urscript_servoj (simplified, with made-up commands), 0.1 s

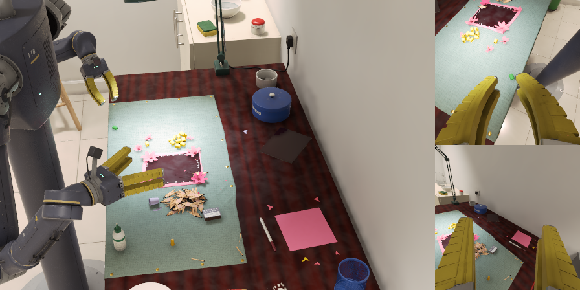R joints 2 24 30 135 -114 87 -60, 456 -285 373, 65 76 -7, 76 -64 10, 110. L joints -48 9 50 138 -129 105 -101, 147 365 101, 48 -53 -70, -74 -67 0, 32. Camera 770 -1362 1324, -10 77 -63, 99 12 -1
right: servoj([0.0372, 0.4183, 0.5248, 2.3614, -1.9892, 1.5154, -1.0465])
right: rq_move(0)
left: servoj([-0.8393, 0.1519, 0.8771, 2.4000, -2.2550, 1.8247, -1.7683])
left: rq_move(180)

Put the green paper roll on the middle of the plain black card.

left: servoj([-0.8415, 0.0518, 0.8476, 2.3854, -2.2986, 1.7704, -1.7795])
left: rq_move(184)
